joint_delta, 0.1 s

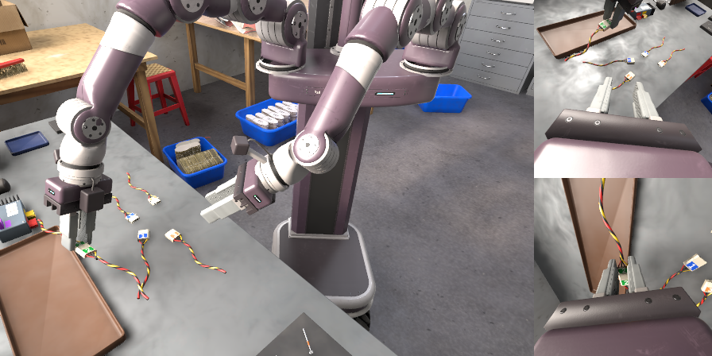R joints 38 64 5 66 1 24 -98, 538 -560 76, 29 -22 -93, -80 48 -36, 20. L joints -37 70 6 60 88 41 56, 480 -314 115, 1 -82 -57, -100 0 -1, 38. Torso joints 733. Camera 967 -195 542, -81 -3 -59, -4 100 1

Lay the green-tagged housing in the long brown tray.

R504574475404437486648480 L500500500500500500500500
